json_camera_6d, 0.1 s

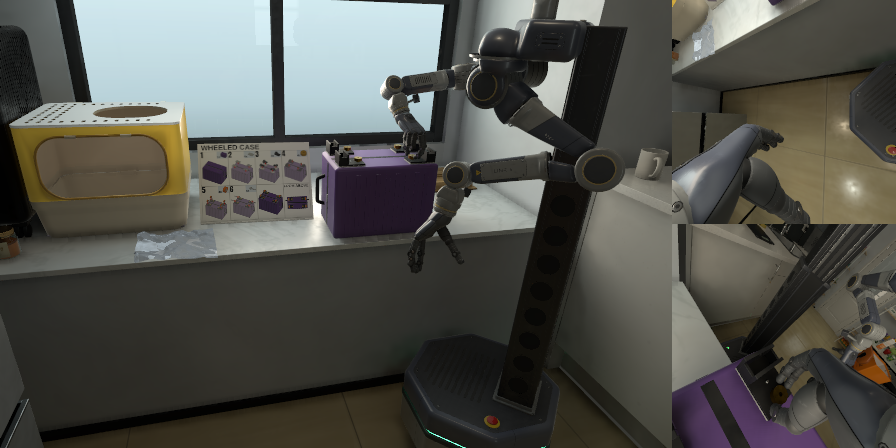R 266 -245 1599, -4 91 41, 62 34 -70, 29, tips 15 25 124, 24 69 125, 7 69 125, -10 40 66, -21 39 60. L 266 103 1199, 22 97 -5, 81 -21 -55, 96, tips 15 12 123, 21 -106 124, 4 -106 125, -13 -107 122, -28 -104 102. Base. Camera 1392, 3 -91 -41
{"right": {"position": [0.266, -0.245, 1.599], "rotation": [0.781, -0.226, 0.582, 0.623, 0.341, -0.704], "gripper": 0.029, "thumb": [0.015, 0.025, 0.124], "index": [0.024, 0.069, 0.125], "middle": [0.007, 0.069, 0.125], "ring": [-0.010, 0.040, 0.066], "little": [-0.021, 0.039, 0.060]}, "left": {"position": [0.266, 0.103, 1.199], "rotation": [0.543, -0.086, 0.835, 0.809, -0.212, -0.548], "gripper": 0.096, "thumb": [0.015, 0.012, 0.123], "index": [0.021, -0.106, 0.124], "middle": [0.004, -0.106, 0.125], "ring": [-0.013, -0.107, 0.122], "little": [-0.028, -0.104, 0.102]}, "base": [0.000, 0.000, 0.000]}

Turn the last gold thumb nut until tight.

{"right": {"position": [0.266, -0.243, 1.600], "rotation": [0.788, -0.223, 0.574, 0.614, 0.344, -0.710], "gripper": 0.025, "thumb": [0.015, 0.027, 0.124], "index": [0.024, 0.066, 0.125], "middle": [0.007, 0.066, 0.125], "ring": [-0.010, 0.040, 0.066], "little": [-0.021, 0.039, 0.060]}, "left": {"position": [0.266, 0.103, 1.199], "rotation": [0.544, -0.086, 0.835, 0.809, -0.214, -0.548], "gripper": 0.096, "thumb": [0.015, 0.012, 0.123], "index": [0.021, -0.106, 0.124], "middle": [0.004, -0.106, 0.125], "ring": [-0.013, -0.107, 0.122], "little": [-0.028, -0.104, 0.102]}, "base": [0.000, 0.000, 0.000]}
